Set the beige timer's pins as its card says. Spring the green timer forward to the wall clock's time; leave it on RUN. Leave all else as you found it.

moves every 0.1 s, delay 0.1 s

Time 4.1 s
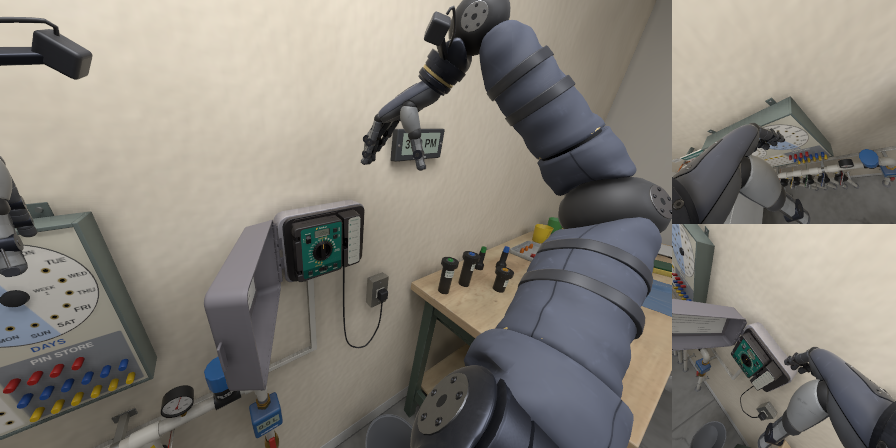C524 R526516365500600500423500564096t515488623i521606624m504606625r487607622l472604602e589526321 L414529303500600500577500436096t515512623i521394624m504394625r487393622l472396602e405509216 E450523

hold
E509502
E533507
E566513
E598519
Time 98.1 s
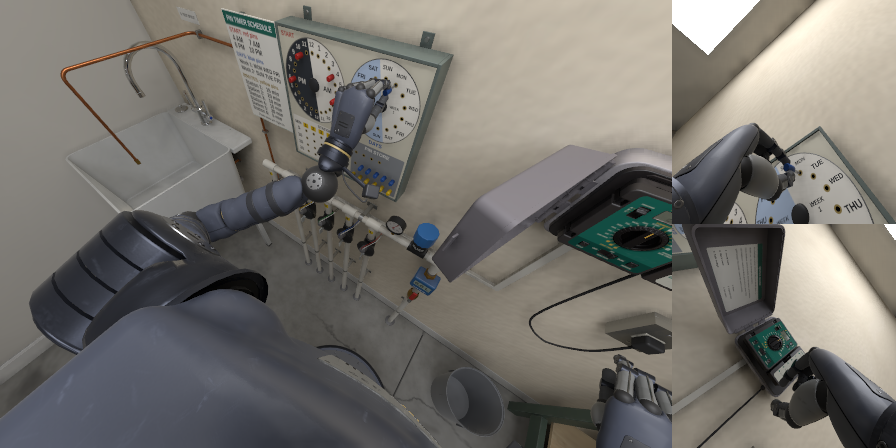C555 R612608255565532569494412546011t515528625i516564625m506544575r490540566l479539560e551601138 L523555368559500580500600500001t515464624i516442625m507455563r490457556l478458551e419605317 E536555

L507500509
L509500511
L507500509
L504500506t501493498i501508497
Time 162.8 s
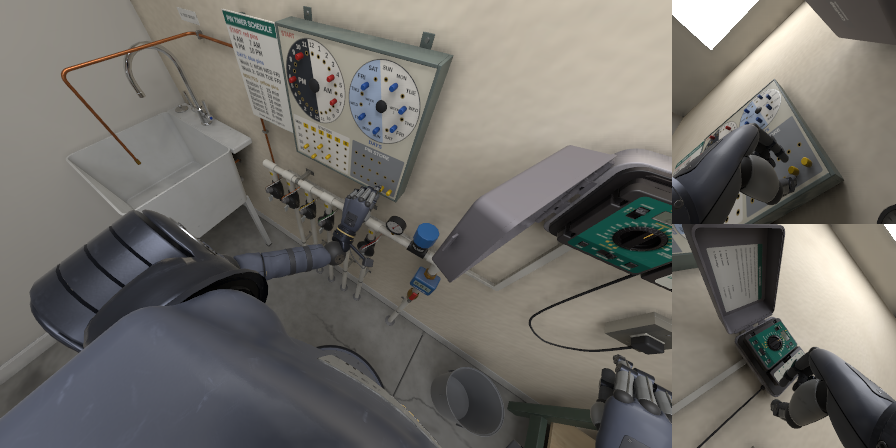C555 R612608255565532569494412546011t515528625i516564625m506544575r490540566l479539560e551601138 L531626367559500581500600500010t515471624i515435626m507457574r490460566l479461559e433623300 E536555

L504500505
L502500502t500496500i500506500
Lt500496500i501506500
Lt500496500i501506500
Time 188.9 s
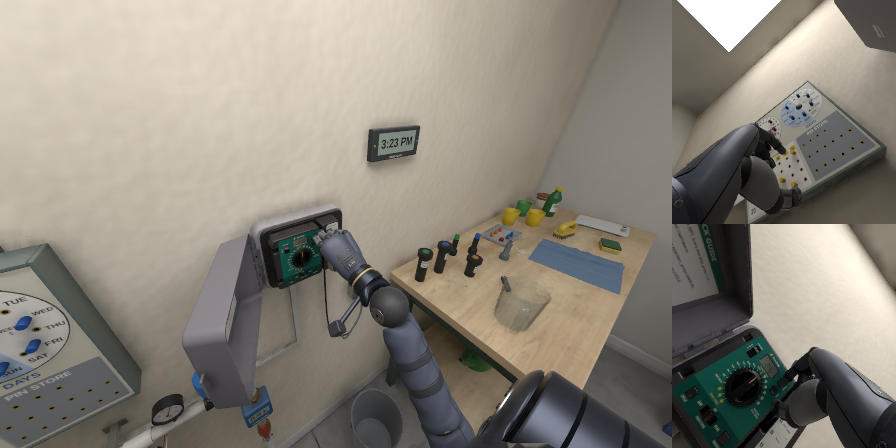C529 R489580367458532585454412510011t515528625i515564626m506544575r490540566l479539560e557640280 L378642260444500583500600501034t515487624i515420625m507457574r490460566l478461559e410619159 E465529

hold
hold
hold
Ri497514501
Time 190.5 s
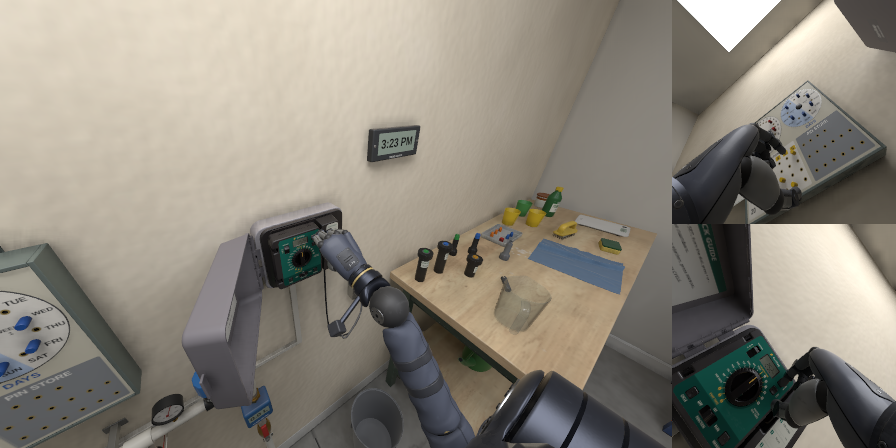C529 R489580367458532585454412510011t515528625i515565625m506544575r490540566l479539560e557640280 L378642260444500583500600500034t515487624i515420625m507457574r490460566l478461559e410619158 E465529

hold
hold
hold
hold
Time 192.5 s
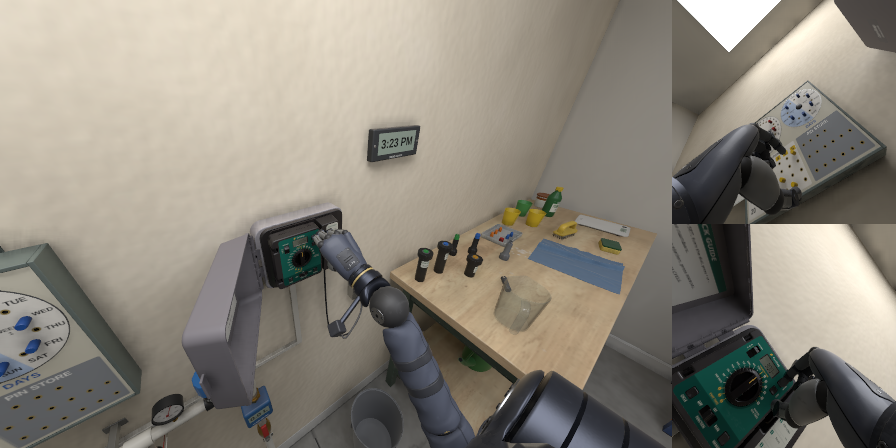C529 R489580367458532585454412510011t515528625i515565625m506544575r490540566l479539560e557640280 L378642260444500583500600500034t515487624i515420625m507457574r490460566l478461559e410619158 E465529

hold
hold
hold
hold
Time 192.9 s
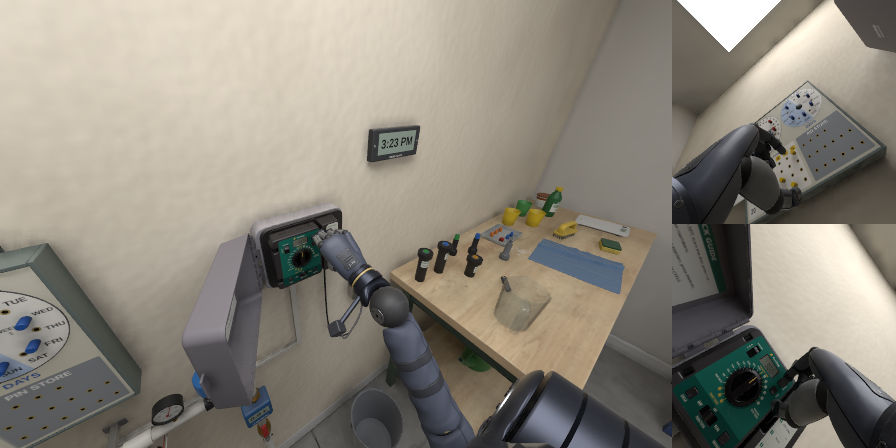C529 R489580367458532585454412510011t515528625i515565625m506544575r490540566l479539560e557640280 L378642260444500583500600500034t515487624i515420625m507457574r490460566l478461559e410619158 E465529

hold
hold
hold
hold
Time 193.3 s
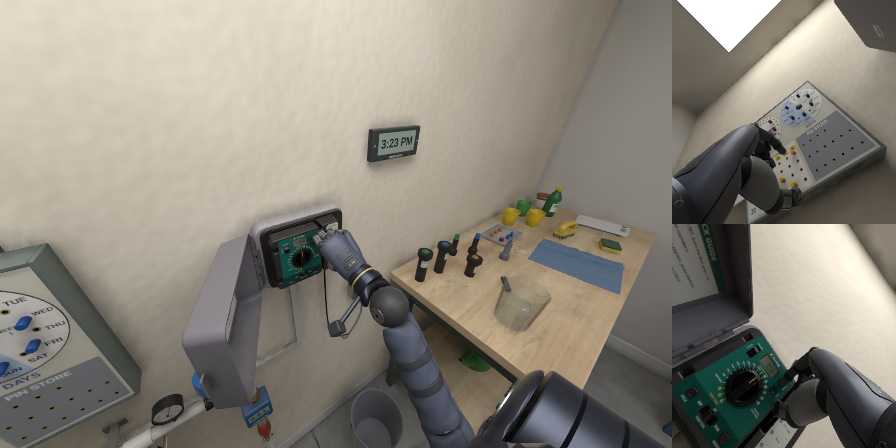C529 R489580367458532585454412510011t515528625i515565625m506544575r490540566l479539560e557640280 L378642260444500583500600500034t515487624i515420625m507457574r490460566l478461559e410619158 E465529

hold
hold
hold
hold
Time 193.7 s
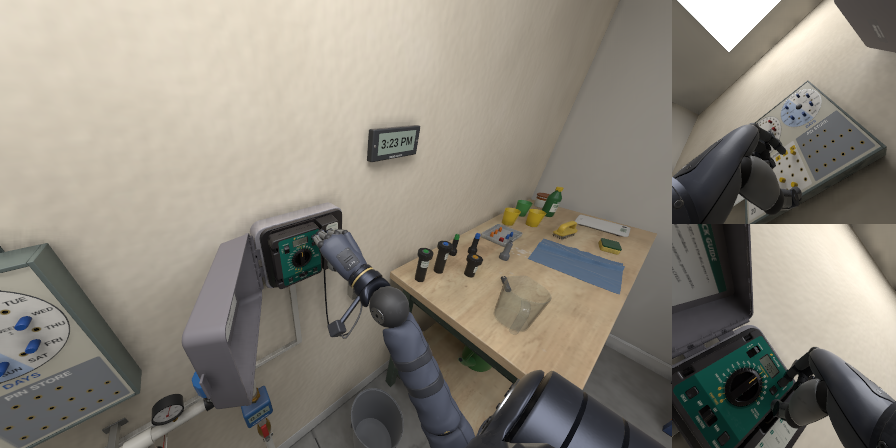C529 R489580367458532585454412510011t515528625i515565625m506544575r490540566l479539560e557640280 L378642260444500583500600500034t515487624i515420625m507457574r490460566l478461559e410619158 E465529

hold
hold
hold
hold
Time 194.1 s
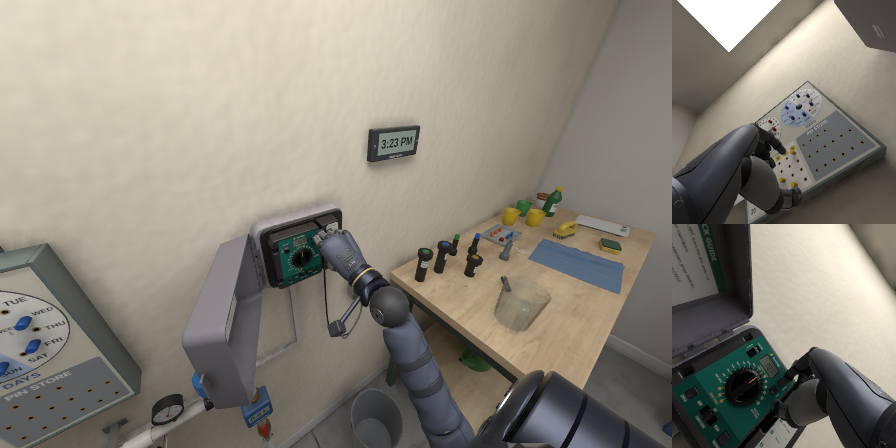C529 R489580367458532585454412510011t515528625i515565625m506544575r490540566l479539560e557640280 L378642260444500583500600500034t515487624i515420625m507457574r490460566l478461559e410619158 E465529

hold
hold
hold
hold
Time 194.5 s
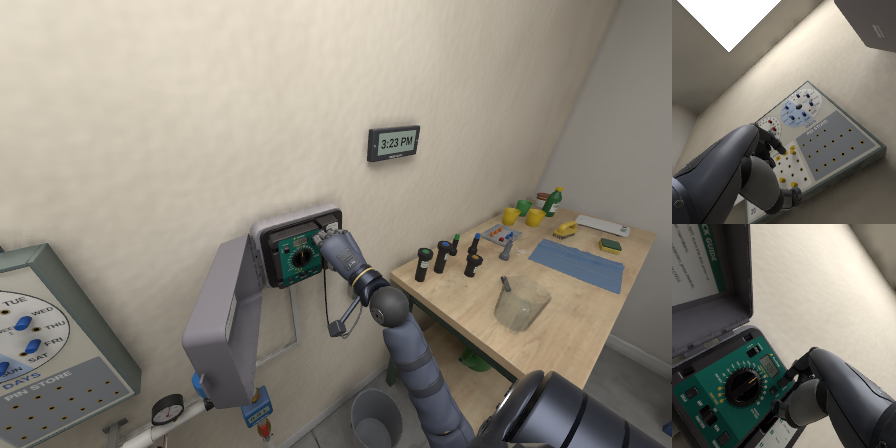C529 R489580367458532585454412510011t515528625i515565625m506544575r490540566l479539560e557640280 L378642260444500583500600500034t515487624i515420625m507457574r490460566l478461559e410619158 E465529

hold
hold
Ri497513502
hold
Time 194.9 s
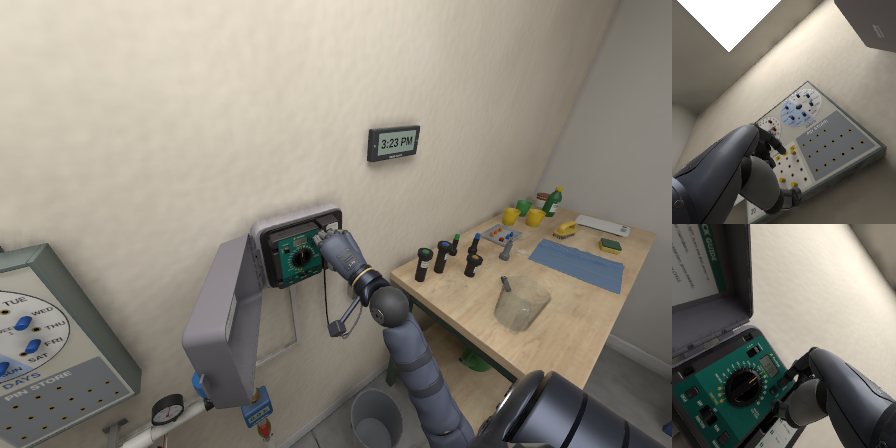C529 R489580367458532585454412510011t515528625i515565625m506544575r490540566l479539560e557640280 L378642260444500583500600500034t515487624i515420625m507457574r490460566l478461559e410619158 E465529

hold
hold
hold
Ri498514501
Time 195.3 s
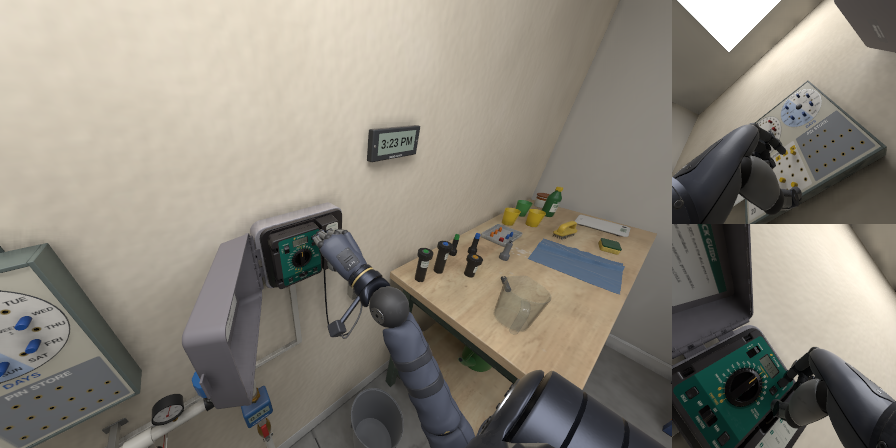C529 R489579367458532585454412510011t515528625i515564626m506544575r490540566l479539560e557640280 L378642260444500583500600500034t515487624i515420625m507457574r490460566l478461559e410619159 E465529

hold
hold
hold
hold
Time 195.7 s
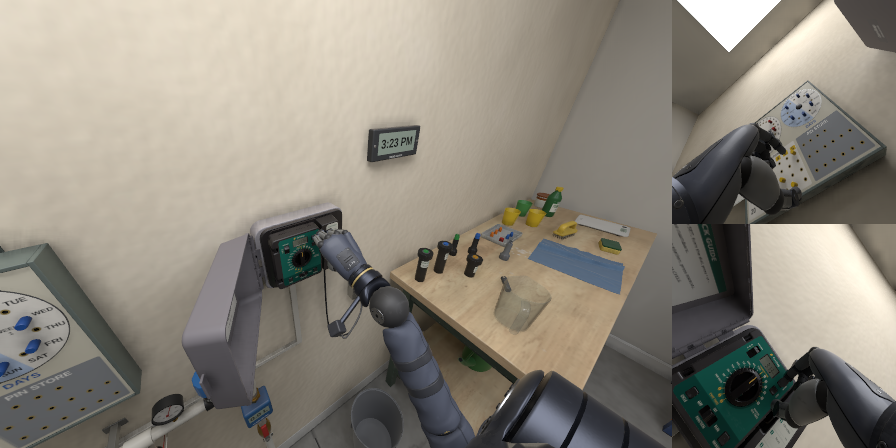C529 R489580367458532585454412510011t515528625i515565625m506544575r490540566l479539560e557640280 L378642260444500583500600500034t515487624i515420625m507457574r490460566l478461559e410619158 E465529

hold
hold
hold
hold
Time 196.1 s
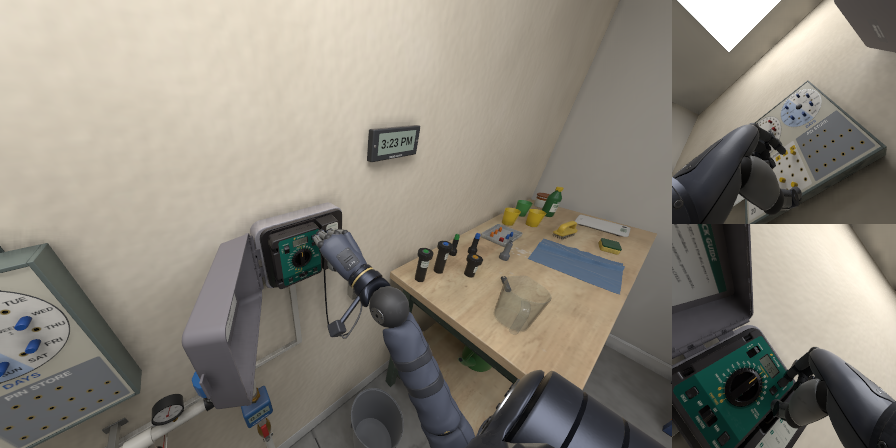C529 R489579367458532585454412510011t515528625i515565625m506544575r490540566l479539560e557640280 L378642260444500583500600500034t515487624i515420625m507457574r490460566l478461559e410619159 E465529

hold
hold
hold
hold
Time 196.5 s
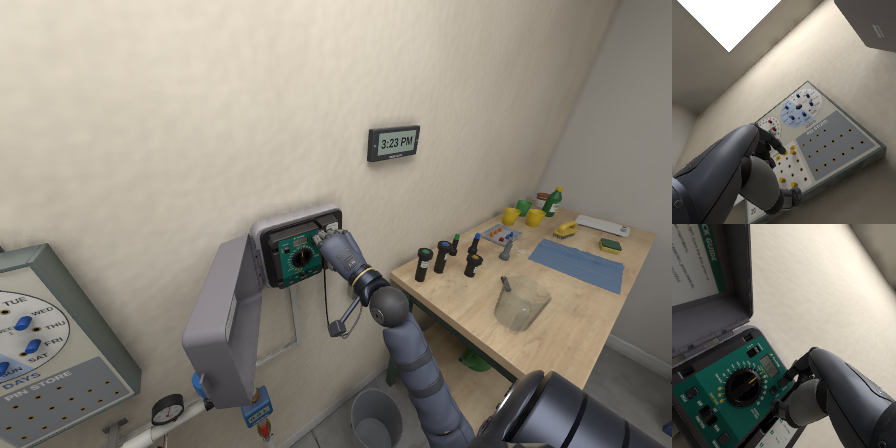C529 R489579367458532585454412510011t515528625i515565625m506544575r490540566l479539560e557640280 L378642260444500583500600500034t515487624i515420625m507457574r490460566l478461559e410619159 E465529

hold
hold
hold
hold
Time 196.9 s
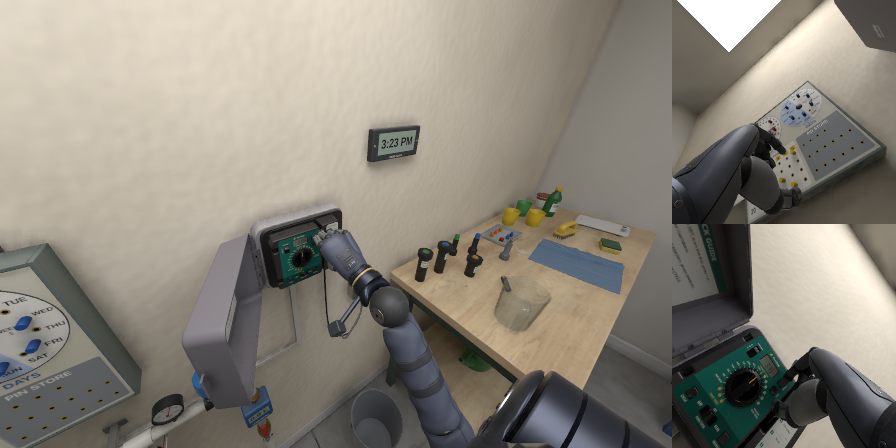C529 R489579367458532585454412510011t515528625i515565625m506544575r490540566l479539560e557640280 L378642260444500583500600500034t515487624i515420625m507457574r490460566l478461559e410619159 E465529

Ri498514501
hold
hold
hold
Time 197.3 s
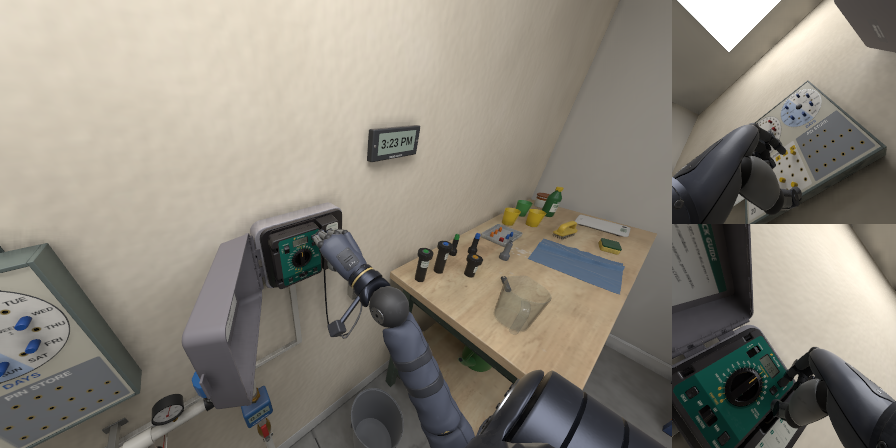C529 R489580367458532585454412510011t515528625i515565625m506544575r490540566l479539560e557640280 L378642260444500583500600500034t515487624i515420625m507457574r490460566l478461559e410619158 E465529

hold
hold
hold
Ri498513502
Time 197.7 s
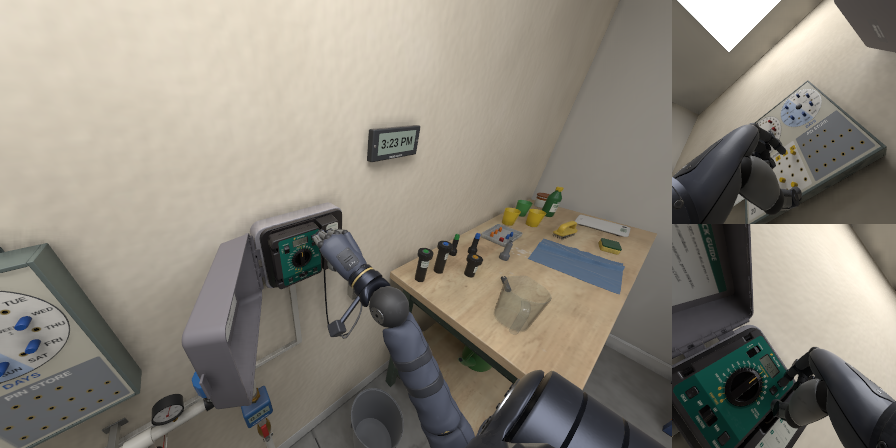C529 R489580367458532585454412510011t515528625i515565625m506544575r490540566l479539560e557640280 L378642260444500583500600500034t515487624i515420625m507457574r490460566l478461559e410619158 E465529

R498501503
R500501499
R502500496
R502500497
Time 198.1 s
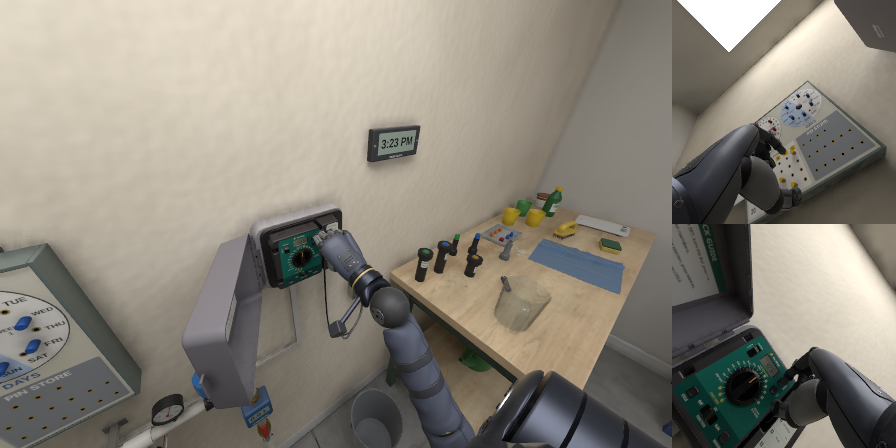C529 R489580366458532585454412510013t515528625i514569626m506544575r490540566l479539560e557640279 L378642260444500583500600500034t515487624i515420625m507457574r490460566l478461559e410619158 E465529

Ri499503501
Ri500494500
Ri501491499
Ri501491498
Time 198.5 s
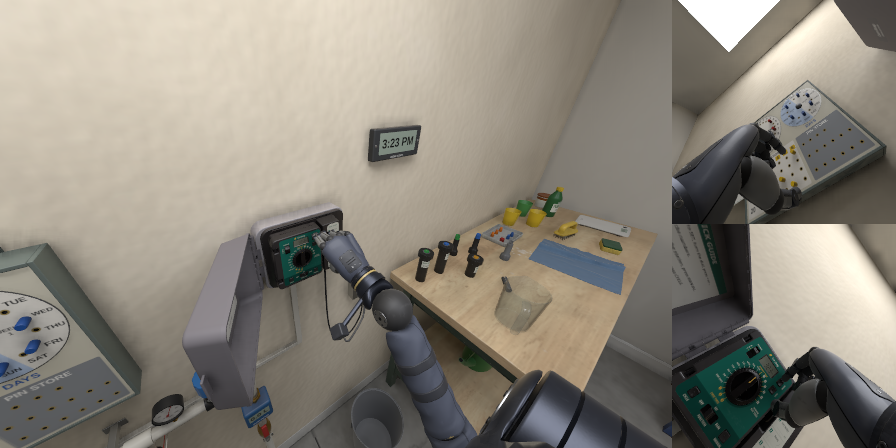C529 R490580365458532585454412511016t515528625i513575627m506544575r490540566l479539560e558640278 L378642260444500583500600500034t515487624i515420625m507457574r490460566l478461559e411619158 E465529

R502501497i501494499
R504502492
R503509488
R499517486
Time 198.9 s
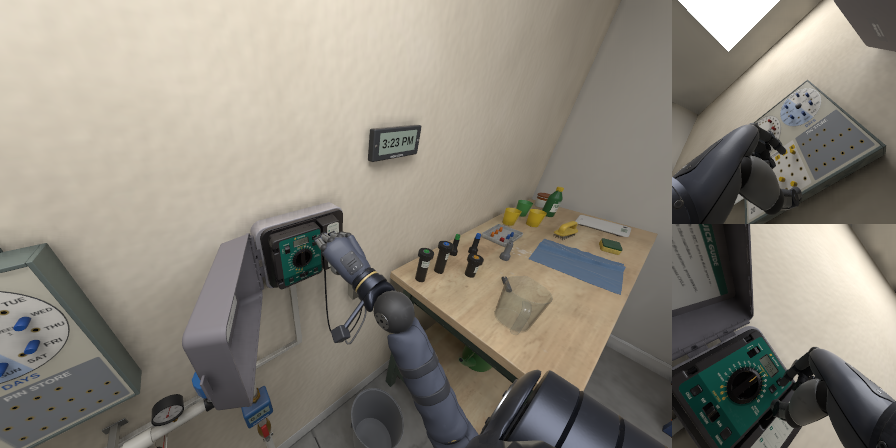C529 R491580363458532585454412511011t515528625i515565626m506544575r490540566l479539560e559640276 L378642260444500583500600500034t515487624i515420625m507457574r490460566l478461559e411619158 E465529

R493527487
R487535489
R485539490
R485538491
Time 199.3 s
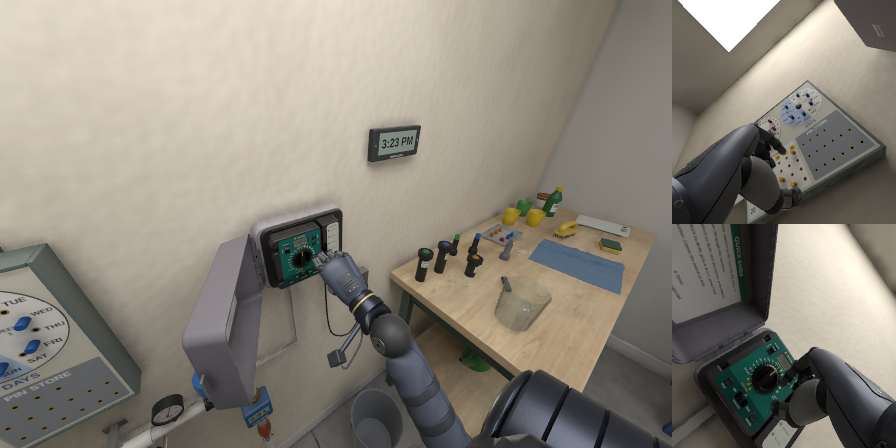C529 R488591358458532585454412511011t515528625i515565626m506544575r490540566l479539560e561640264 L378642260444500583500600500034t515487624i515420625m507457574r490460566l478461559e411619158 E465529

R485529498
R485520506
R488510510
R493503510
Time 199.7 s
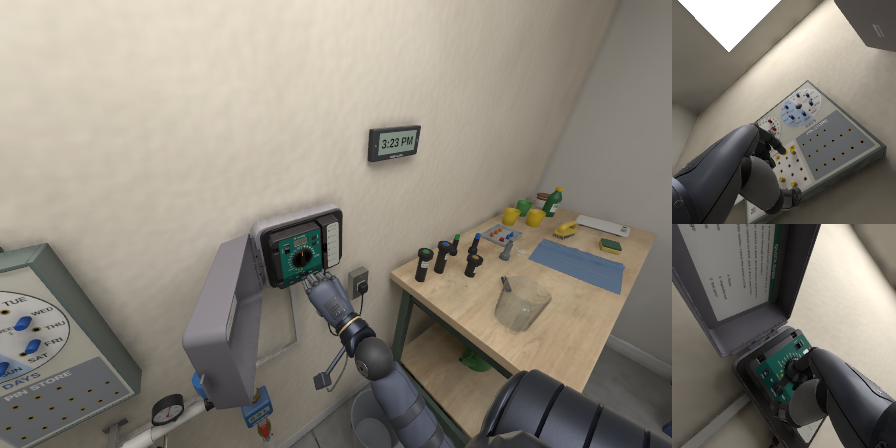C529 R481605358458532585454412511011t515528625i515565626m506544575r490540566l479539560e559641259 L378642260444500583500600500034t515487624i515420625m507457574r490460566l478461559e411619158 E465529

R500500507
R506500505
R508500505
R507499505
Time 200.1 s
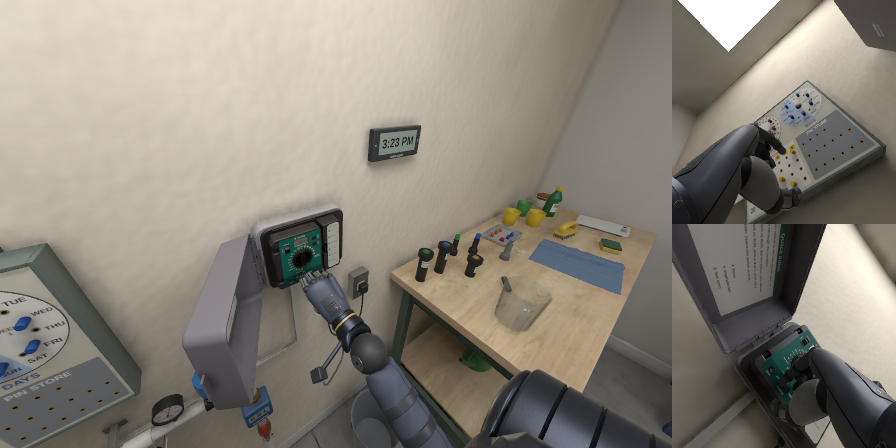C529 R481605360457532585454412511011t515528625i516565626m506544575r490540566l479539560e561640262 L378642260444500583500600500034t515487624i515420625m507457574r490460566l478461559e411619158 E465529

R506499505i499499499
R505500504
hold
hold
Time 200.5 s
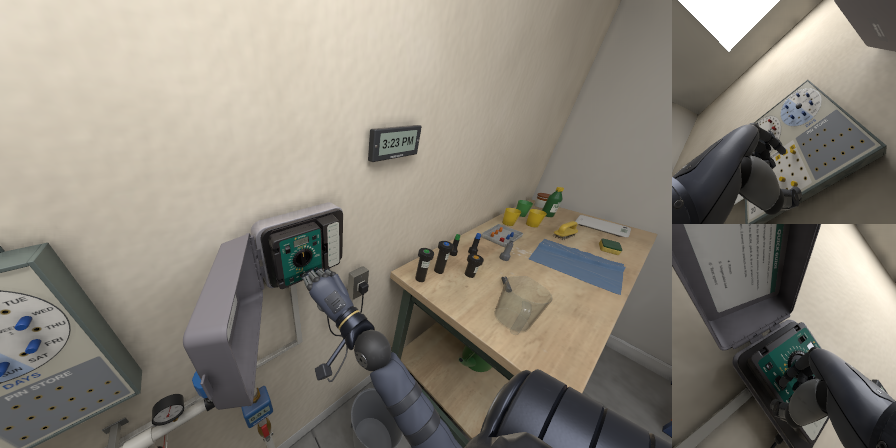C529 R482605361457532584454412510011t515529625i516565625m506544575r490540566l479539560e562640263 L378642260444500583500600500034t515487624i515420625m507457574r490460566l478461559e411619158 E465529

R501500499
R500500495i499499500
R504500490500500501500i499499500
R509501484
